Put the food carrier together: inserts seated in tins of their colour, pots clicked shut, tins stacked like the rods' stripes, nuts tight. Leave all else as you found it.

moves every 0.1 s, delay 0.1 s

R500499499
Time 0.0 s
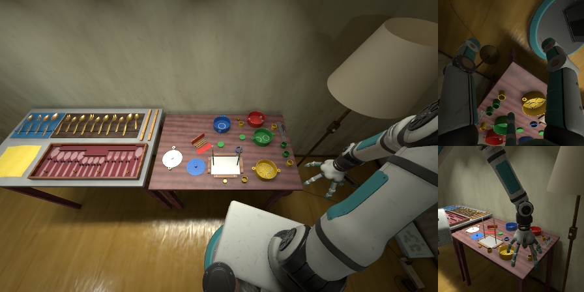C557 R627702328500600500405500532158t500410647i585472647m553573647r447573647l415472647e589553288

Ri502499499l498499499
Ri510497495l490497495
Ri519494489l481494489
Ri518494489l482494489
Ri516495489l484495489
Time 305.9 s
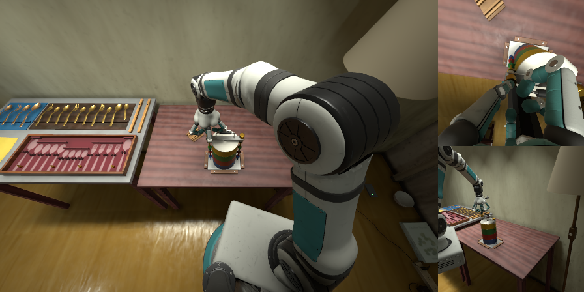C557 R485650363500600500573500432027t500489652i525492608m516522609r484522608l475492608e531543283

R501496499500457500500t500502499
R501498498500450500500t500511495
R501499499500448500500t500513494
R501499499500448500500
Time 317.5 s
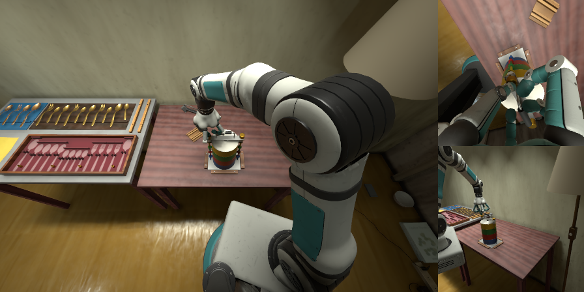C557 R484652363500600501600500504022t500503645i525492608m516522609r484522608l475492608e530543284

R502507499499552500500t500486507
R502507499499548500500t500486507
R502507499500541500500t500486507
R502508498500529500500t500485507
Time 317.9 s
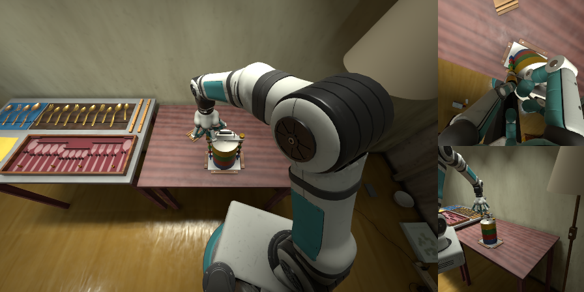C557 R484652363500600501579501438022t500502645i525492608m516522609r484522608l475492608e530543284

R501508498499514500500t500484507
hold
Rt500484508
R501507498t500485508
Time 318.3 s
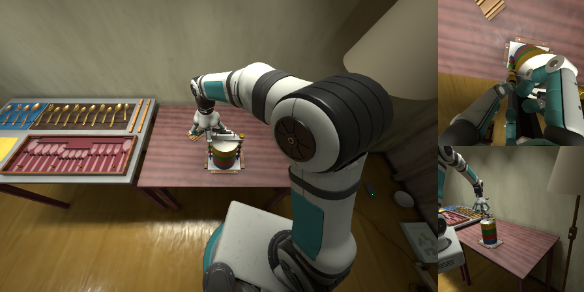C557 R484652363500600500571500429021t500502645i525492608m516522609r484522608l475492608e530543284

R501503498t500484508
R501494498500501500500
R500486499500491500500t500486506
R501483499500471500500
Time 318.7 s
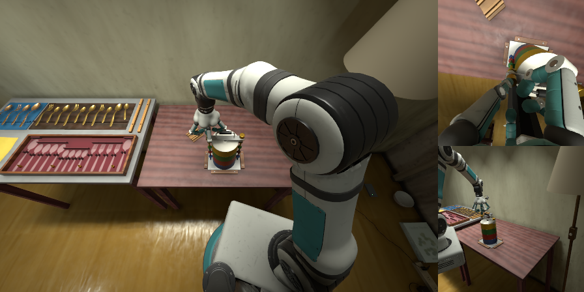C557 R485649363500600500575500434028t500488652i525492608m516522609r484522608l475492608e531543282

R502483498500456500500t500507497
R501483498500451500500t500511495
R501484499500450500500t500511495
R504485499500450500500
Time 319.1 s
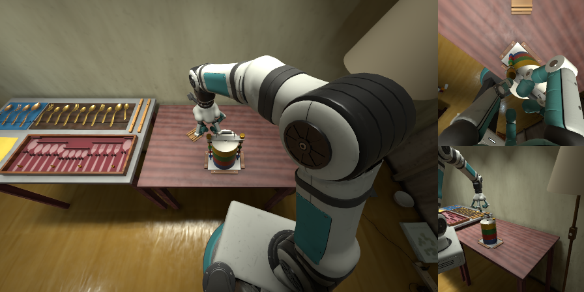C557 R485642362500600500600500499022t500497648i525492608m516522609r484522608l475492608e532541280

R507486499500450500500
R511490499500450500500
R515496499500451500500
R519499499500453500500
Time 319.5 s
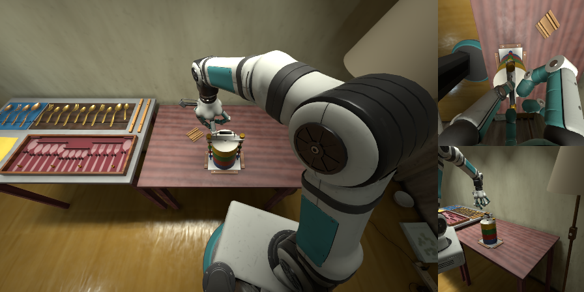C557 R489638362500600500573500569020t500500647i525492608m516522609r484522608l475492608e535540278

R522499499500454500500
R524499498500454500500
R525499499500454500500
R527499499500454499500
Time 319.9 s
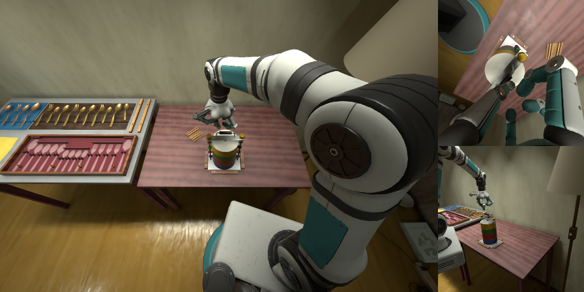C557 R499638363499600500510500599020t500500647i525492608m516522609r484522608l475492608e538538276

R527499499500454499500
R527499498500454500500
R527499498500454500500
R526500498500454500500
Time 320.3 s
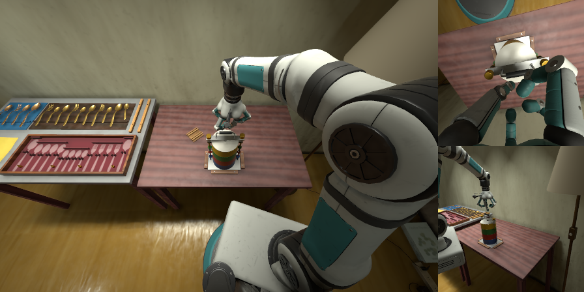C557 R511638362500600500443500582020t500500647i525492608m516522609r484522608l475492608e542537273

R524499499500454499500
R521499499501453499500
R518500499501452500500
R515503499500451500500
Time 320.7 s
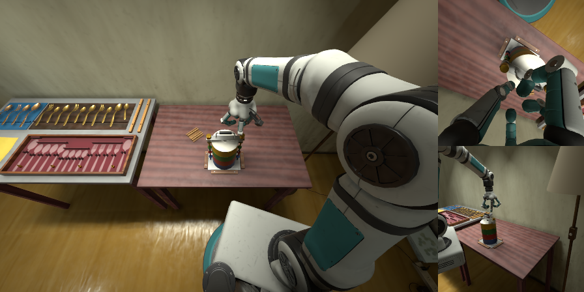C557 R520639363500600501403499524020t500500647i525492608m516522609r484522608l475492608e545536271

R511508499500451499500
R506512498500450499500
R502514498500450500500
R501515499500450500500
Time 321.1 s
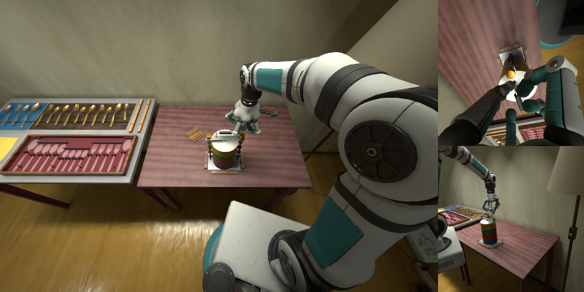C557 R523644362500600500413500450020t500500647i525492608m516522609r484522608l475492608e545537273

R501515499500450500500
R501514499501451500500
R501510498501460500500
R500506498500472500500
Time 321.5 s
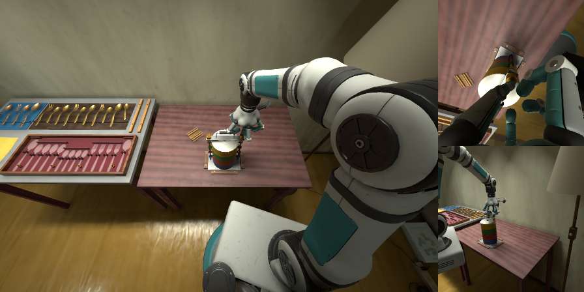C557 R524650362500600500467500406020t500500647i525492608m516522609r484522608l475492608e544537275

R500507500500490500500
R501508501500509500500
R501508499500529500500
R501508497500545500500
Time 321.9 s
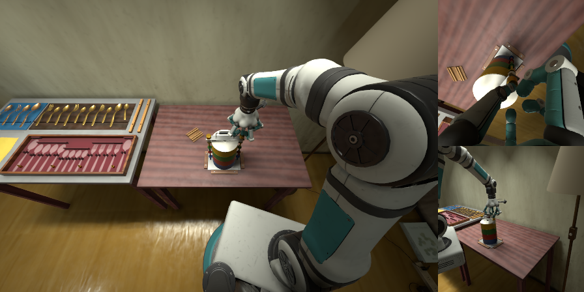C557 R524652364500600501458501409023t500504644i525492608m516522609r484522608l475492608e544538277

R500508496500552501500
R499508496499553501500t500494503
R499508496499553500500t500493503
R499508497499553500500t500492504
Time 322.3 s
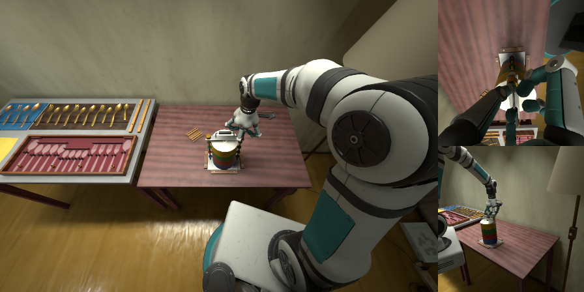C557 R524652363500600501406501466023t500504644i525492608m516522609r484522608l475492608e544538277

R498507497500553501500
R498507498500553501500t500494504
R499508499499552500500t500494504
R499508499499553500500t500493504
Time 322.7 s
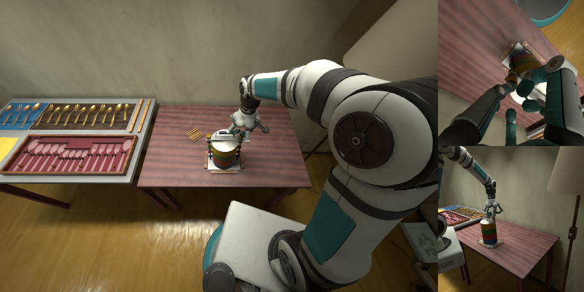C557 R524652363500600500409500542022t500503644i525492608m516522609r484522608l475492608e544538277

R498508499500553500500t500492505
R499508500500553501500t500491505
R499508500500553501500t500491505
R499509500499553500500t500490505
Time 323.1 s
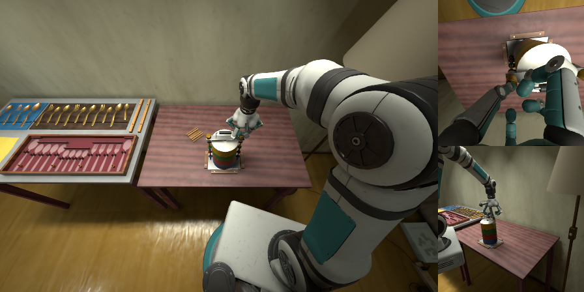C557 R523651363500600501467499594021t500502645i525492608m516522609r484522608l475492608e544538277

R500509499499552500500
R500509500500552500500t500490505
R500509500500553501500t500489506
R500509500499553501500t500489506
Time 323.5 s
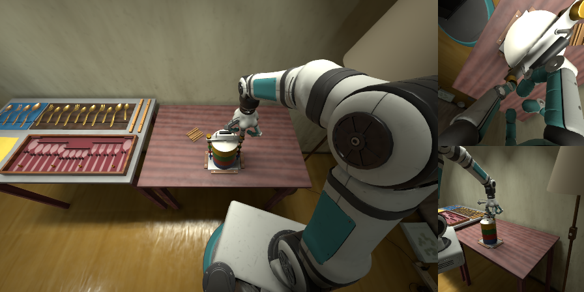C557 R523651363500600501544499590022t500502645i525492608m516522609r484522608l475492608e544538277

R500509500499553500500t500488506
R501509500500553500500
R501509500500553500500t500487506
R501509500500553501500t500486507
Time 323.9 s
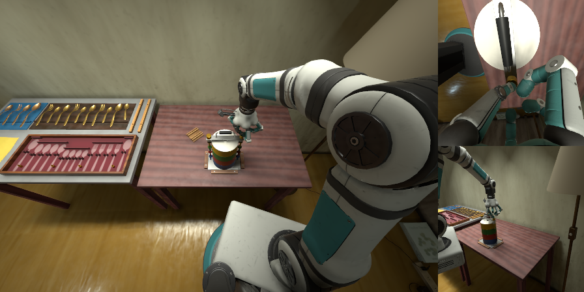C557 R523652363500600501595499531022t500503645i525492608m516522609r484522608l475492608e544538277

R502509500500553501500
R502508500499553500500t500484508
R502509500499552500500
R502509499500552500500
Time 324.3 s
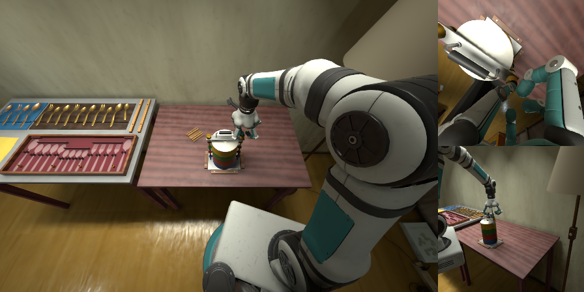C557 R523652363500600500589500455022t500503645i525492608m516522609r484522608l475492608e544538278

R502509499500548500500
R502509499500540501500
R502509498500526501500
R502509498499512500500
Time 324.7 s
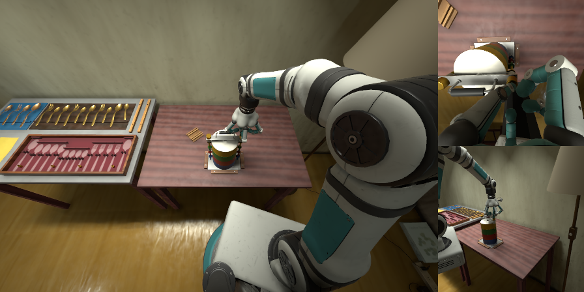C557 R523652364500600501550501414022t500503645i525492608m516522609r484522608l475492608e544538277

Rt500483508
hold
Rt500482508
R501503498t500480508
R501495498t500479508
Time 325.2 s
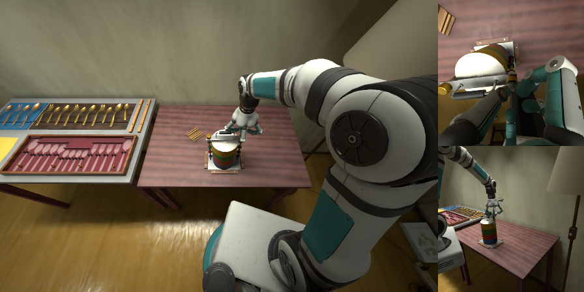C557 R523651363500600500548500412021t500501646i525492608m516522609r484522608l475492608e544538277

R501492499500487500500
R501495499500466500500t500487505
R501498499500453500500t500506498
R501499499500449500500t500513495
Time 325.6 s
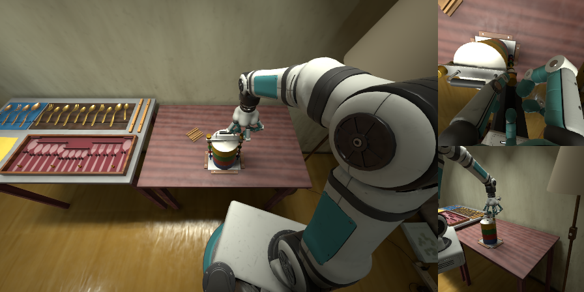C557 R523649363500600500581500441031t500483654i525492608m516522609r484522608l475492608e544537276

R501499499500449500500t500514494
R501499498500449501500t500511495
R500499498500449501500
R501500499500449500500
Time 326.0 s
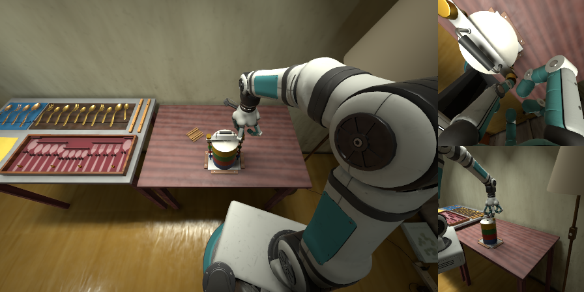C557 R523649363500600500599500516021t500499647i525492608m516522609r484522608l475492608e544537276

R501500499501449500500
R501500499500449500500
R501499498500449500500
R500499498500448500500
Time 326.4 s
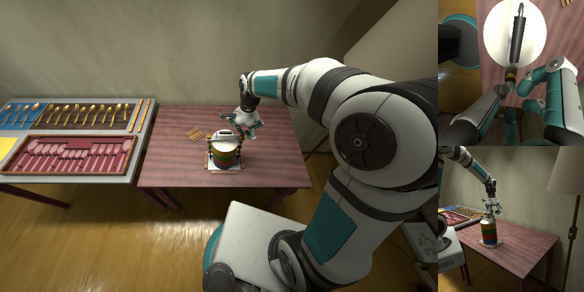C557 R523650363500600500558500581020t500500646i525492608m516522609r484522608l475492608e544537276

R501499499500449500500
R501500499500449500500
R501500499500449500500
R500500498500449500500
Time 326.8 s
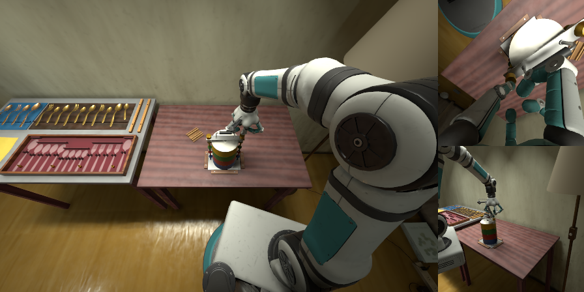C557 R524650363500600500483500599020t500500646i525492608m516522609r484522608l475492608e544537276

R501499498500449500500
R501499499500449500500
R501500499500449500500
R501500498500449500500
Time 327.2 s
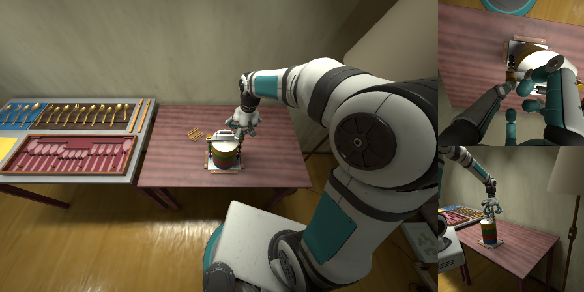C557 R524650363500600500418500558020t500500646i525492608m516522609r484522608l475492608e544538276

R501499498501449500500
R500499499501448500500
R500499499500448500500
R501500499500449500500
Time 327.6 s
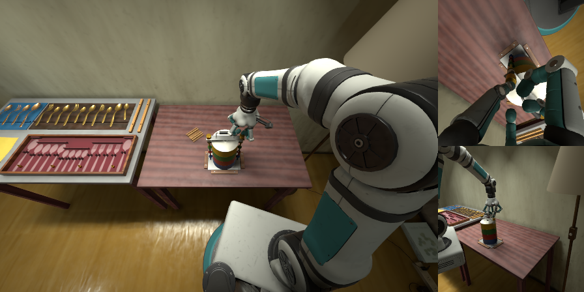C557 R523650363500600500402500482020t500500646i525492608m516522609r484522608l475492608e544537276

R501500499500449500500
R501499498500449500500
R500499498500449500500
R501499499501453500500
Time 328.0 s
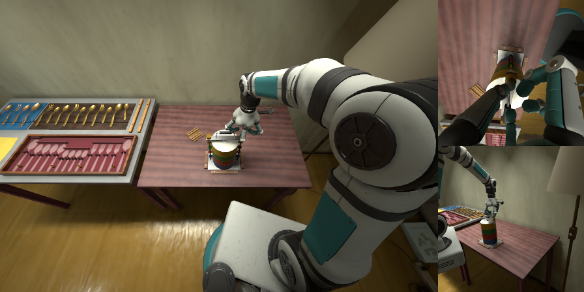C557 R523650362500600500443500418020t500500646i525492608m516522609r484522608l475492608e544537276

R501501499501463500500
R501504499500477500500
R501508500500495500500
R501508500500515500500
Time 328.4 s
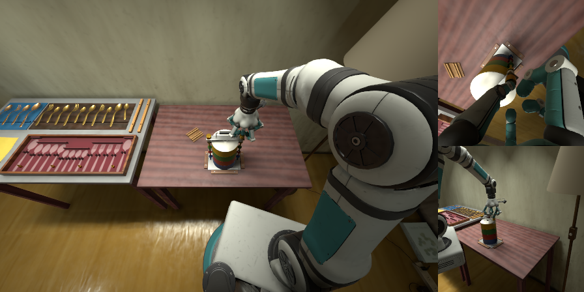C557 R524652363500600501476500403022t500503645i525492608m516522609r484522608l475492608e544538277

R501508498500535500500t500497502
R500508497500547500500t500495503
R500507496499552500500
R499507496499553501500t500492505
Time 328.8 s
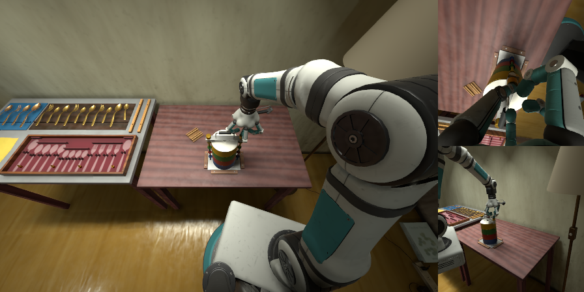C557 R524652363500600501423501436023t500505644i525492608m516522609r484522608l475492608e543538277

R499507497500553501500t500491505
R499507497500553500500t500491505
R498508498499553500500t500490506
R499508499499553500500t500489506
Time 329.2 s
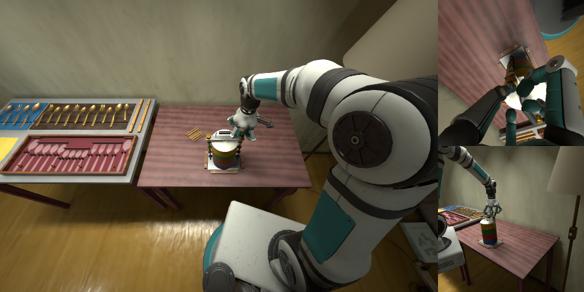C557 R524652363500600501401500510022t500503645i525492608m516522609r484522608l475492608e544538277

R499508499500553500500
R499509499500553500500t500491505
R500509499500552501500t500490505
R500509499500552501500t500490505
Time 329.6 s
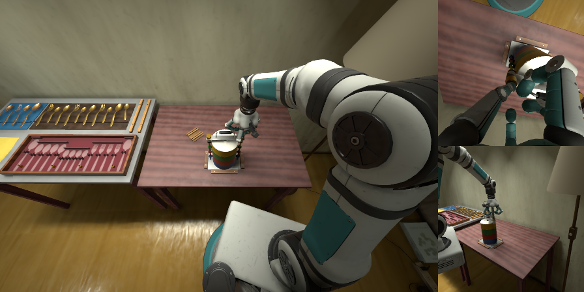C557 R524652363500600501437499578022t500503646i525492608m516522609r484522608l475492608e544538277

R500509500499553500500t500485506
R500509500499553500500t500489505
R501509499499553500500t500488505
R501509499500553500500
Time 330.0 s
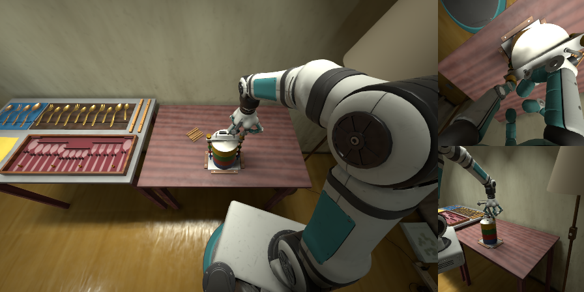C557 R523652363500600500512499599021t500502645i525492608m516522609r484522608l475492608e544538277

R501509499500553500500t500488506
R501509499500553501500t500490505
R501509499499552501500
R501508500499552500500
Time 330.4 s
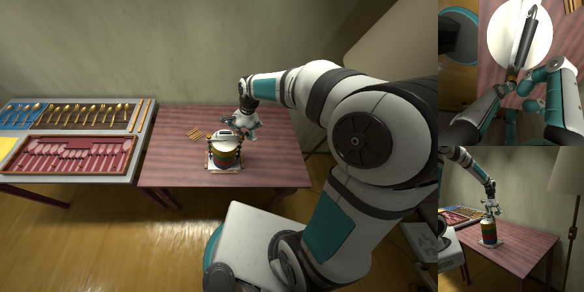C557 R523652363500600501579500561021t500502644i525492608m516522609r484522608l475492608e544538277

R502508500499553500500t500488507
R502508499500553500500
R502508499500553500500
R502509499500553501500t500486507
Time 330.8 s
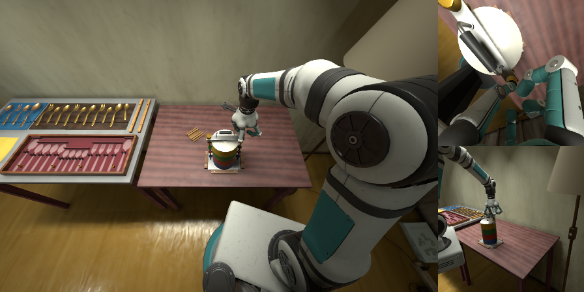C557 R523652363500600501599500487022t500503645i525492608m516522609r484522608l475492608e544538277

R502509499500553501500
R502508499499552500500t500484508
R502508499499545500500
R502509498499536500500t500483508
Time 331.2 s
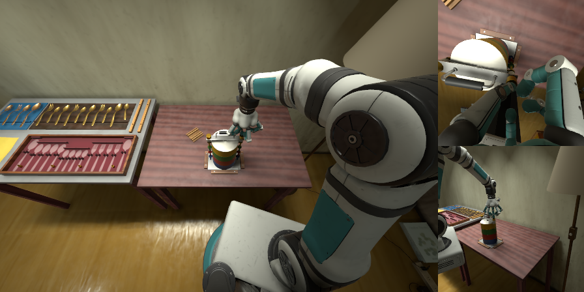C557 R523652363500600501564500423022t500503645i525492608m516522609r484522608l475492608e544538278

R502509498500522500500t500484507
Rt500484507
Rt500482508
R501508498499501500500t500482509
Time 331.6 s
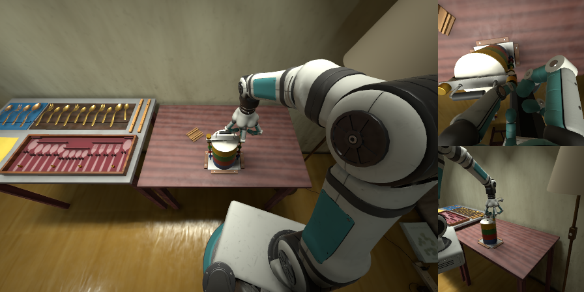C557 R523652364500600501548501412022t500503645i525492608m516522609r484522608l475492608e544538277

Rt500481509
Rt500481509
R501501498t500480509
R501493498500498500500
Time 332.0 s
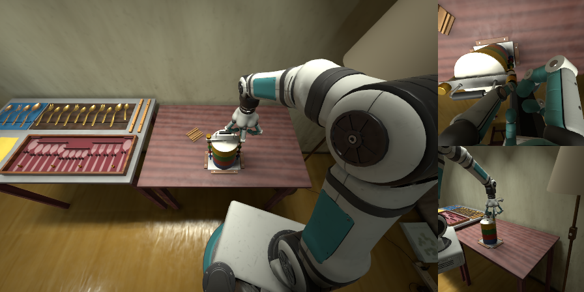C557 R523651363500600500548500412020t500500647i525492608m516522609r484522608l475492608e544538277

R500493500500481500500
R500497500500461500500t500496501
R501499499500451500500t500512495
R501499498500449500500t500515493
